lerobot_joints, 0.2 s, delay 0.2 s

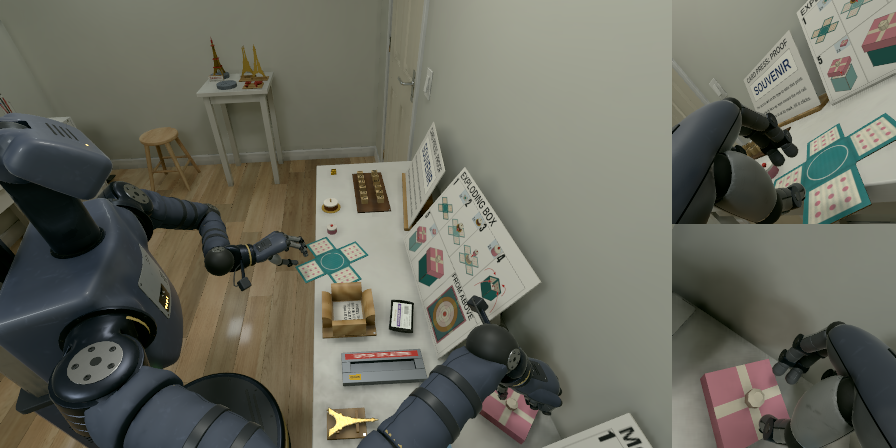R joints 80 51 -76 67 -123 65 -137, 698 -432 86, 0 0 -100, 92 -39 0, 38, tips 15 20 125, 24 73 126, 6 73 125, -10 40 66, -21 39 60. L joints 34 39 -76 141 -35 -99 77, 446 120 68, 64 6 -76, -76 -8 -65, 24, tips 15 -27 124, 24 -66 125, 6 -66 125, -10 -40 66, -22 -39 60. Torso joints 600. Base. Camera 288 -563 756, 29 71 -64, 91 -41 -4
{"right_j1.pos": 80.0, "right_j2.pos": 50.6, "right_j3.pos": -75.8, "right_j4.pos": 66.9, "right_j5.pos": -122.7, "right_j6.pos": 64.6, "right_j7.pos": -137.2, "right_grip.pos": 40, "right_thumb_x.pos": 15.3, "right_thumb_y.pos": 20.2, "right_thumb_z.pos": 124.6, "right_index_x.pos": 23.6, "right_index_y.pos": 73.3, "right_index_z.pos": 125.7, "right_middle_x.pos": 6.0, "right_middle_y.pos": 73.2, "right_middle_z.pos": 125.4, "right_ring_x.pos": -10.1, "right_ring_y.pos": 40.0, "right_ring_z.pos": 66.2, "right_little_x.pos": -21.5, "right_little_y.pos": 39.1, "right_little_z.pos": 59.6, "left_j1.pos": 34.5, "left_j2.pos": 39.0, "left_j3.pos": -76.3, "left_j4.pos": 140.8, "left_j5.pos": -34.8, "left_j6.pos": -98.7, "left_j7.pos": 76.5, "left_grip.pos": 25, "left_thumb_x.pos": 14.7, "left_thumb_y.pos": -27.5, "left_thumb_z.pos": 124.4, "left_index_x.pos": 24.1, "left_index_y.pos": -66.2, "left_index_z.pos": 125.1, "left_middle_x.pos": 6.2, "left_middle_y.pos": -66.2, "left_middle_z.pos": 125.4, "left_ring_x.pos": -10.1, "left_ring_y.pos": -40.0, "left_ring_z.pos": 66.0, "left_little_x.pos": -21.7, "left_little_y.pos": -39.0, "left_little_z.pos": 59.7, "t1.pos": 599.8, "forward.pos": 0.0, "left.pos": 0.0, "turn_left.pos": 0.0}

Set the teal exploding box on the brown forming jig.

{"right_j1.pos": 80.0, "right_j2.pos": 50.6, "right_j3.pos": -75.9, "right_j4.pos": 66.9, "right_j5.pos": -122.7, "right_j6.pos": 64.7, "right_j7.pos": -137.2, "right_grip.pos": 39, "right_thumb_x.pos": 15.4, "right_thumb_y.pos": 20.0, "right_thumb_z.pos": 124.6, "right_index_x.pos": 23.6, "right_index_y.pos": 73.4, "right_index_z.pos": 125.7, "right_middle_x.pos": 6.0, "right_middle_y.pos": 72.7, "right_middle_z.pos": 124.8, "right_ring_x.pos": -10.1, "right_ring_y.pos": 40.1, "right_ring_z.pos": 65.8, "right_little_x.pos": -21.3, "right_little_y.pos": 39.1, "right_little_z.pos": 59.5, "left_j1.pos": 28.7, "left_j2.pos": 38.5, "left_j3.pos": -87.2, "left_j4.pos": 134.6, "left_j5.pos": -64.8, "left_j6.pos": -96.4, "left_j7.pos": 83.3, "left_grip.pos": 25, "left_thumb_x.pos": 14.8, "left_thumb_y.pos": -26.9, "left_thumb_z.pos": 124.5, "left_index_x.pos": 24.2, "left_index_y.pos": -66.4, "left_index_z.pos": 125.2, "left_middle_x.pos": 6.1, "left_middle_y.pos": -66.0, "left_middle_z.pos": 125.7, "left_ring_x.pos": -10.1, "left_ring_y.pos": -40.0, "left_ring_z.pos": 66.1, "left_little_x.pos": -21.4, "left_little_y.pos": -39.1, "left_little_z.pos": 59.8, "t1.pos": 599.4, "forward.pos": -0.2, "left.pos": 0.0, "turn_left.pos": 0.0}
